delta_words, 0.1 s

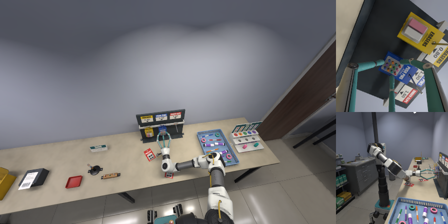R -48 948 625, -14 -5 99, 0 -100 -5, 55, tips 0 -33 199, 29 17 200, -30 17 200. Base. Camera 1100, 0 72 69, 100 0 0

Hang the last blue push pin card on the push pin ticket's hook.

R down 1 near 4 open 2t500498500i501501499m500501500 B500500500
